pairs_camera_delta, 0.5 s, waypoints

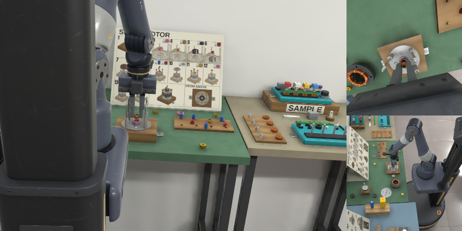R -113 -7 1091, -7 92 38, 100 6 4, 15. Base. Camera 491, 7 -92 -38

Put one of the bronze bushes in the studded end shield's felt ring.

position x=-1 y=+5 z=+2 rotation rx=-0.1 ry=+0.0 rz=+0.1 grip=-15 | base forward=+0 left=+0 turn_left=+0.0
